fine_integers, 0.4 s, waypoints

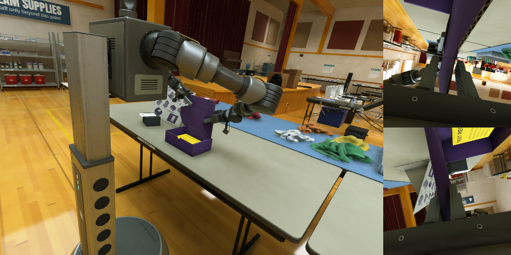R 514 -73 973, -4 89 -45, -100 -5 0, 10. L 513 65 1048, 3 -89 -46, 100 4 -1, 28. Base. Camera -341 -809 1319, 67 67 -33, 73 -67 11
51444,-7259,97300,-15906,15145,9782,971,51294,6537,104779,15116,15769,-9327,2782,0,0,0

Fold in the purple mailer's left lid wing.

51435,-7289,97378,-15996,15234,9641,0,51384,7815,105379,15132,15763,-9225,5620,7,0,-2
